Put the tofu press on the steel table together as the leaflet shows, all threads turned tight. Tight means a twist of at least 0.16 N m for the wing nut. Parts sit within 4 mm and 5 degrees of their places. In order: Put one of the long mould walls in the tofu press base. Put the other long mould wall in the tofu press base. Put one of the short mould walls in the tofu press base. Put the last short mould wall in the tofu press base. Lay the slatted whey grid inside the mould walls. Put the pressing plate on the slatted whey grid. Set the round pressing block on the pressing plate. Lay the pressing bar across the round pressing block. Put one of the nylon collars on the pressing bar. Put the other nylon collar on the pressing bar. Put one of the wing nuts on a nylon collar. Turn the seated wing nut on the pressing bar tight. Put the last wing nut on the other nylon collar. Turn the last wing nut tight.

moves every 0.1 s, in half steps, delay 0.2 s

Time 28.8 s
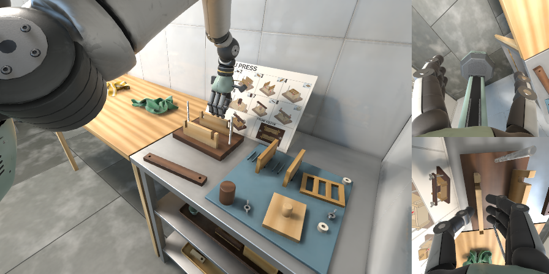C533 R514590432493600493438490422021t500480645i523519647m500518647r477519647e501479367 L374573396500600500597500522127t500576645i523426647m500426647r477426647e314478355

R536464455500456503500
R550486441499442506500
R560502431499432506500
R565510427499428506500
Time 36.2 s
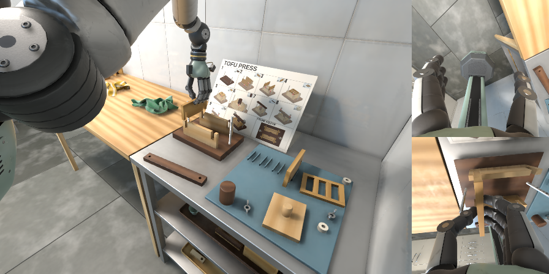C533 R489579438495598483578494438006t500487644i523512646m500511646r477511646e487477376 L374573396500600500597500522127t500576645i523426647m500426647r477426647e314478355

R499526498
R499532498
R500534497
R499526496
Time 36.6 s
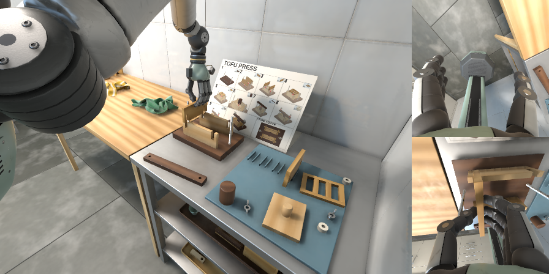C533 R490583439497598482579491439006t500487644i523512646m500511646r477511646e486479378 L374573396500600500597500522127t500576645i523426647m500426647r477426647e314478355

R499522496
R497522497
R497526497
R497528497
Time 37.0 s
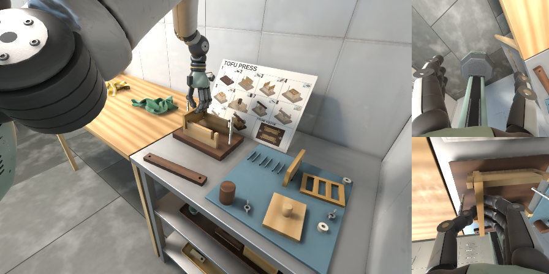C533 R490589438497598482579491439006t500487644i523512646m500511646r477511646e487483379 L374573396500600500597500522127t500576645i523426647m500426647r477426647e314478355

R499528498
R500520497
R499510496
hold
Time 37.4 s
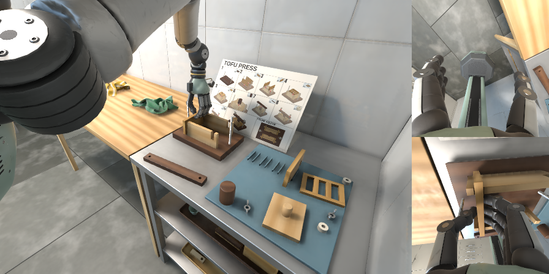C533 R490595439497598482579491439006t500487644i523511646m500511646r477511646e487487381 L374573396500600500597500522127t500576645i523426647m500426647r477426647e314478355

hold
hold
hold
Rt500512495i500494498m500493497r500493497
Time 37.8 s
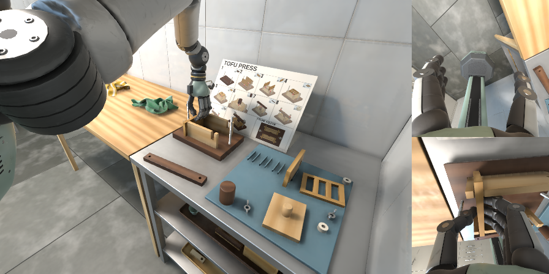C533 R490597438497598482579491439007t500487644i523512646m500512646r477511646e487488381 L374573396500600500597500522127t500576645i523426647m500426647r477426647e314478355

Rt500499500i500499500m500499500r500499500
Ri500501500m500501500r500501500
hold
Rt500500499i500501500m500501500r500501500
Rt500499500i500501500m500501500r500501500
Rt500498500i500503500m500503500r500503500
Rt500498500
Ri500502500m500502500
Rr500502500
R499492498t500499500i500501500m500501500r500502500
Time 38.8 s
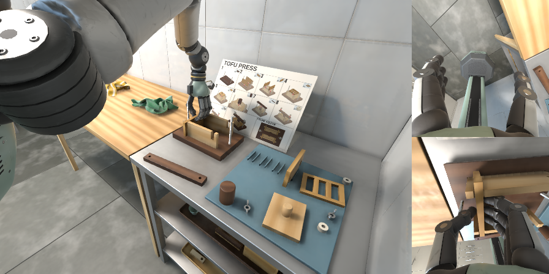C533 R490598438497598482579491439013t500484644i523514646m500514646r477514647e487488381 L374573396500600500597500522127t500576645i523426647m500426647r477426647e314478355

R499482498t500498501m500502500
R497464497
R499446496i500501501
R499428496
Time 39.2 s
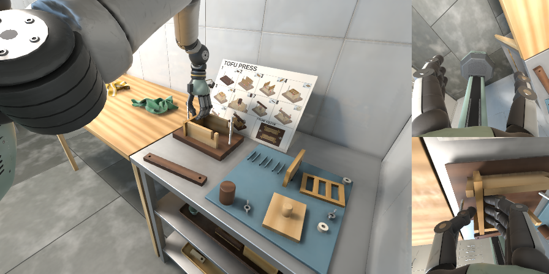C533 R490595439497598482579491439017t500482644i523516646m500517646r477517647e487487381 L374573396500600500597500522127t500576645i523426647m500426647r477426647e314478355

R499412496e486462489
R504412492500506497500e490466488
R513424484499518496500
R527446473501532494500
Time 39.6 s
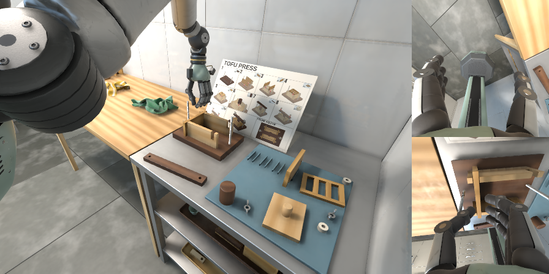C533 R490579438497598482578491438018t500481645i523517647m500517646r477517647e486479377 L374573396500600500597500522127t500576645i523426647m500426647r477426647e314478355

R541466462504546492500
R552488450507560489500
R560502441506570488500
R565510437506576488500t500499500r500501500
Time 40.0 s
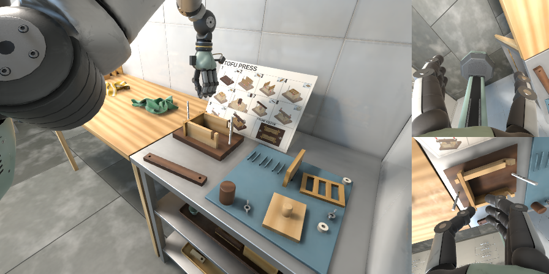C533 R497570432497599485558489419018t500481645i523517647m500517646r477517647e492472370 L374573396500600500597500522127t500576645i523426647m500426647r477426647e314478355

R565512437507578489500
R565514437508578491500
R565512437508576491500i500501500e566524432
R566512436508576491500m500501500e550514431
